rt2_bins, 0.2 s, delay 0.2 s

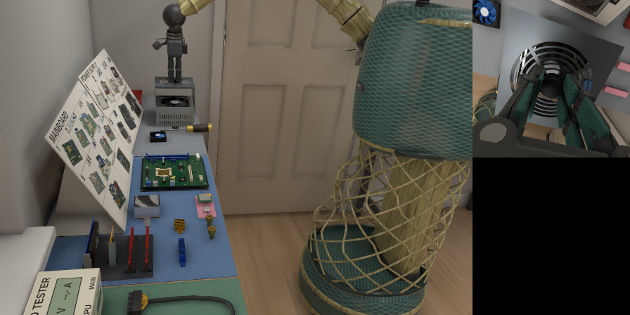R 869 -247 188, -1 0 -100, 9 -100 0, 29. Base. Camera 807 1333 638, -12 -88 -45, -99 10 7

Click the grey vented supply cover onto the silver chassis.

0 128 128 125 128 128 128 255 128 128 128
